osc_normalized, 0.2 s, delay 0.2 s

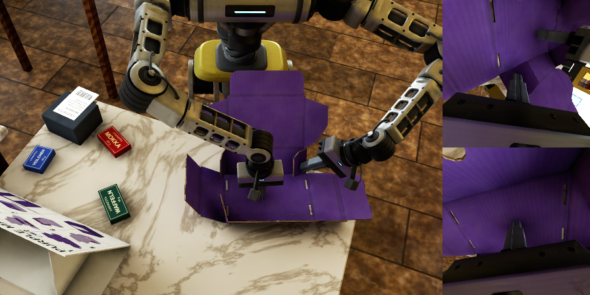R 400 37 15, 0 10 -99, 1 -99 -10, 0. L 335 161 48, -19 -69 -70, -19 -67 72, 0. Base. Camera 984 -91 987, -61 2 -80, 1 100 2

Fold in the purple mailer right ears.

[0.000, 0.000, 0.000, 0.000, 0.000, 0.000, 1.00, 0.195, 0.205, -0.028, 0.055, -0.007, 0.116, 0.99, 0.000, 0.000, 0.000]
